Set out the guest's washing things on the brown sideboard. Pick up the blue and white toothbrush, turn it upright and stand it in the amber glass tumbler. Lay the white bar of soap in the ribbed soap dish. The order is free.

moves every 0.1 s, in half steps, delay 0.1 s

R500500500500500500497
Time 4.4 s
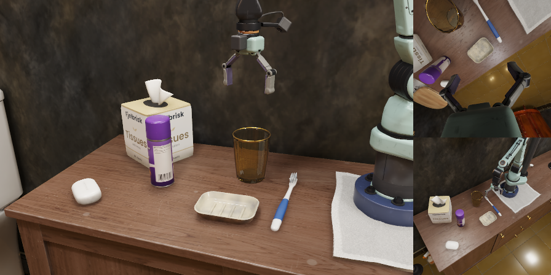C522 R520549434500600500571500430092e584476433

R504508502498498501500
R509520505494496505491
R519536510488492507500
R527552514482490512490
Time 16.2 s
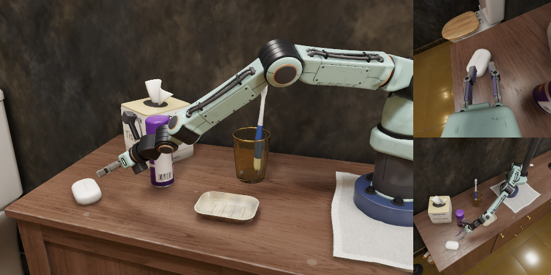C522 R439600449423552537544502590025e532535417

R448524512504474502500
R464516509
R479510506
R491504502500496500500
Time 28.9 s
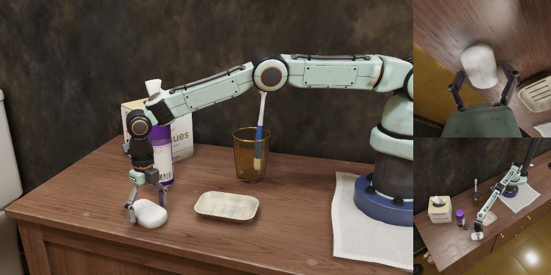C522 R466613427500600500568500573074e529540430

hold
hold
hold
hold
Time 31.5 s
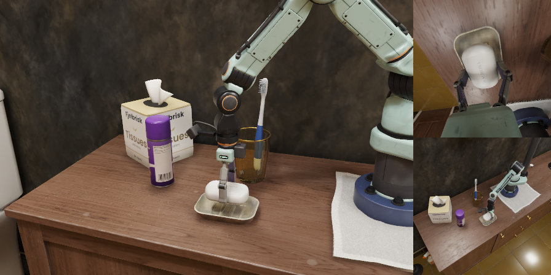C522 R510604431500600500531500595058e548500418

R500528500
R500536500
R500536500
R500530500500500500510
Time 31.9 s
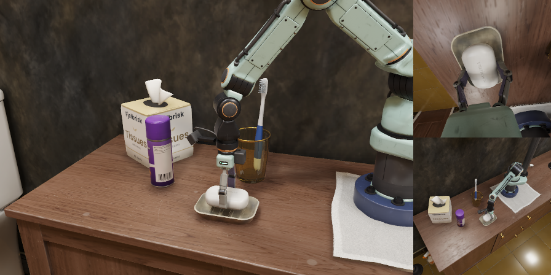C522 R510608431500600500531500595058e546502418

R500518500500500500508
hold
hold
R500502500
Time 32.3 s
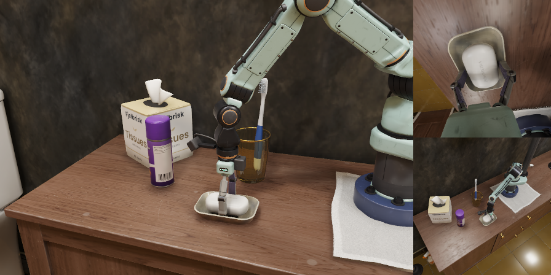C522 R510611431500600500531500595067e544505417

hold
hold
R500488500
R500472500500500500506
R500440500
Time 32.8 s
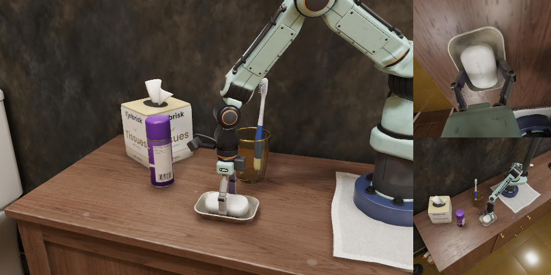C522 R510611431500600500531500595067e544505417

R500414500
R500392500
R500388500
R500404500
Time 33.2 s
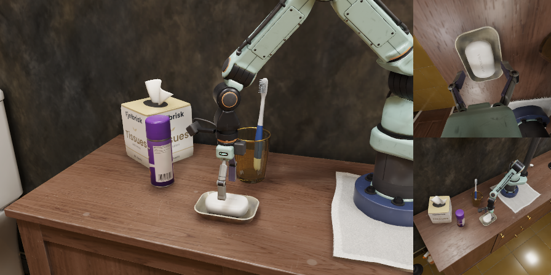C522 R509600431500600500531500595073e550497418

R500430500
R500458500
hold
hold
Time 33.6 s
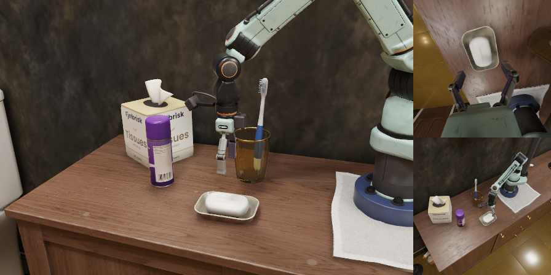C522 R509587431500600500531500595073e557491420

hold
hold
hold
hold
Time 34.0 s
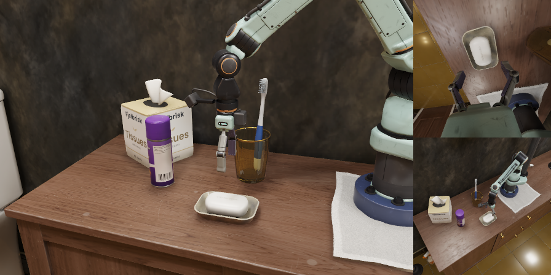C522 R509586431500600500531500595073e558490420

hold
hold
hold
hold
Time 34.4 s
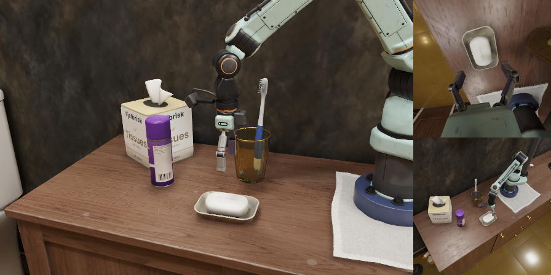C522 R509586431500600500531500595073e558490420

hold
hold
hold
hold
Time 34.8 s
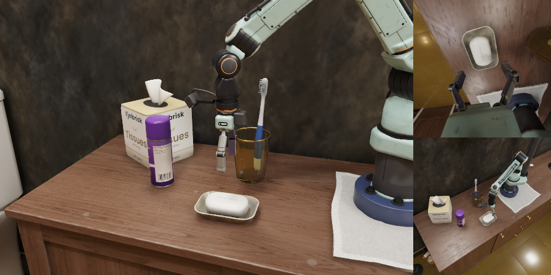C522 R509586431500600500531500595073e558490420

done
